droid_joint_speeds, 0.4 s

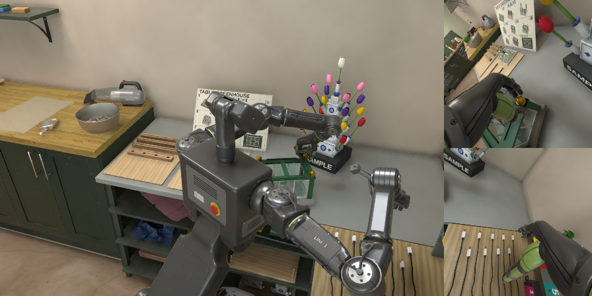R joints 90 104 -62 127 -88 79 -156, 333 -419 254, 0 0 -100, 100 0 0, 96, tips 15 -12 123, 21 106 124, 4 106 125, -13 107 122, -28 104 102. L joints 103 -9 -110 46 96 -115 147, 538 34 167, 0 0 -100, 15 -99 0, 28, tips 16 -25 125, 24 -69 125, 6 -68 126, -10 -40 66, -21 -39 59. Torso joints 366. Base. Camera -652 -740 1065, 57 63 -53, 74 -67 -1

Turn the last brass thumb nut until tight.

[0.00, 0.00, 0.00, 0.00, 0.00, 0.00, 0.00, 0.00, 0.000, 0.000, 0.000, 0.000, 0.000, 0.000, 0.000, 0.000, 0.000, 0.000, 0.000, 0.000, 0.000, 0.000, 0.000, 0.05, 0.43, 0.24, 1.01, -0.61, 0.34, -0.66, 0.96, 0.002, -0.014, -0.003, 0.000, 0.009, 0.000, 0.000, 0.010, -0.003, 0.000, 0.000, 0.000, 0.000, 0.000, -0.003, 0.001, 0.000, 0.000, 0.000]
